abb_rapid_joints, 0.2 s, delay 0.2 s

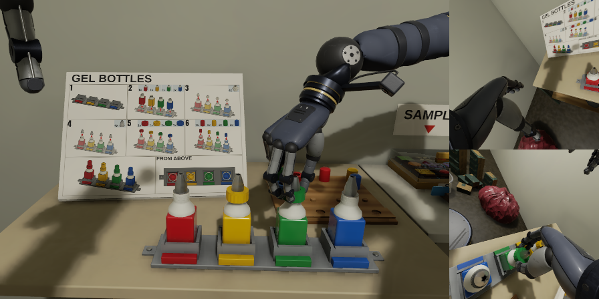R joints 106 55 -112 116 112 -45 -30, 446 -132 123, 0 -1 -100, 18 98 -1, 28, tips 14 25 124, 24 67 125, 6 69 125, -10 41 58, -21 40 52. L joints 100 53 -67 111 76 -97 53, 523 226 323, 0 0 -100, -100 0 0, 96, tips 15 12 123, 21 -106 124, 4 -106 125, -13 -107 122, -28 -104 102. Torso joints 588. Base. Camera 201 323 351, 62 -72 -31, -75 -66 2
T_ROB_R: MoveAbsJ [106.5,55.3,-112.0,116.2,112.4,-45.1,-29.9], vmax, fine, tool0;
T_ROB_R: g_MoveTo 28.1;
T_ROB_R: Set_thumb [14.4,24.7,124.2];
T_ROB_R: Set_index [24.3,66.9,125.0];
T_ROB_R: Set_middle [5.7,68.6,125.0];
T_ROB_R: Set_ring [-9.5,40.7,57.6];
T_ROB_R: Set_little [-21.3,40.3,52.0];
T_ROB_L: MoveAbsJ [100.1,53.1,-66.6,110.7,75.7,-96.7,53.4], vmax, fine, tool0;
T_ROB_L: g_MoveTo 96.0;
T_ROB_L: Set_thumb [15.1,12.0,123.1];
T_ROB_L: Set_index [21.1,-105.7,124.2];
T_ROB_L: Set_middle [4.0,-106.2,125.3];
T_ROB_L: Set_ring [-12.5,-106.9,121.5];
T_ROB_L: Set_little [-28.1,-104.4,102.2];
Set_torso [587.6];
Set_base [0.0,0.0,0.0];

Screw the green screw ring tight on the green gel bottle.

T_ROB_R: MoveAbsJ [114.3,55.8,-120.1,127.6,77.3,-40.6,29.6], vmax, fine, tool0;
T_ROB_R: g_MoveTo 13.2;
T_ROB_R: Set_thumb [16.3,40.7,120.2];
T_ROB_R: Set_index [23.0,59.6,123.1];
T_ROB_R: Set_middle [6.0,60.2,122.1];
T_ROB_R: Set_ring [-10.5,41.7,56.5];
T_ROB_R: Set_little [-21.0,40.6,51.7];
T_ROB_L: MoveAbsJ [100.2,53.0,-66.5,110.6,75.7,-96.8,53.4], vmax, fine, tool0;
Set_torso [586.8];
